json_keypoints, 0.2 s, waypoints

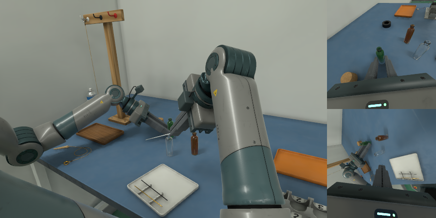R 588 -58 148, 15 66 -74, -56 -56 -61, 1. L 751 116 22, 49 -60 -63, -78 -63 0, 24. Camera 185 -402 418, 68 64 -36, 67 -74 -7
{"right": {"points": [570.0, -136.3, 236.8, 593.8, -51.7, 154.4, 582.1, -63.5, 141.6]}, "left": {"points": [692.8, 187.8, 98.0, 734.3, 101.9, 22.1, 768.3, 129.4, 22.1]}}

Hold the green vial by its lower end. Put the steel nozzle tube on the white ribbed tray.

{"right": {"points": [540.8, -167.5, 195.9, 561.2, -87.8, 107.9, 543.1, -93.2, 101.2]}, "left": {"points": [692.8, 187.4, 97.9, 736.3, 103.0, 22.0, 766.4, 127.4, 22.0]}}
